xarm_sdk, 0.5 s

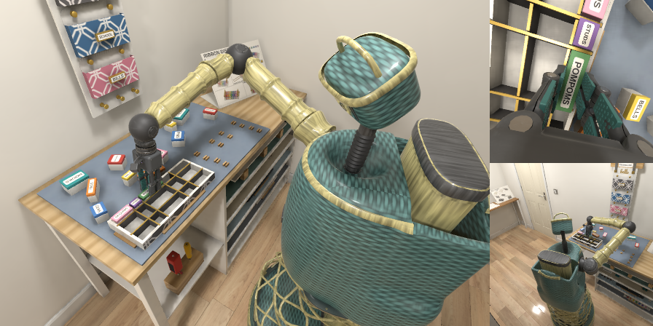R 674 15 71, 4 13 -99, 97 -26 1, 28. Base. Camera 195 574 768, 18 -73 -66, -96 -27 3
arm.set_servo_cartesian([674.2, 15.2, 71.2, 179.7, -8.1, 74.9])
arm.set_gripper_position(209)
base.move(0.0, 0.0, 0.0)

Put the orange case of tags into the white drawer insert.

arm.set_servo_cartesian([675.1, 15.1, 77.6, 179.7, -8.1, 74.9])
arm.set_gripper_position(325)
